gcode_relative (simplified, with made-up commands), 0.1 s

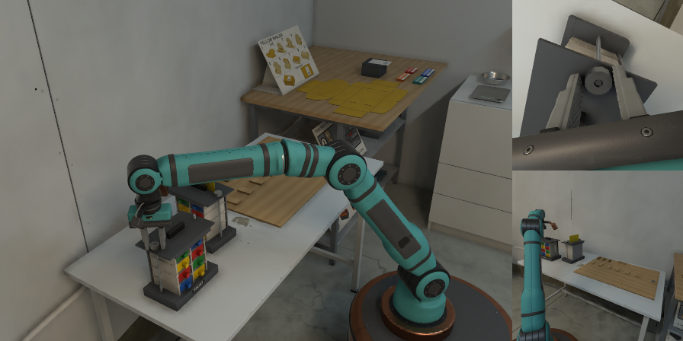R 860 384 211, 0 0 -100, 97 25 0, 33. Base. Camera 350 1400 1045, 18 -86 -48, -98 -20 -2

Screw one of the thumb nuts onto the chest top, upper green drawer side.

G91 G1 X0.1 Y0.3 Z0.3 A0.0 B-0.1 C11.9 S32.6
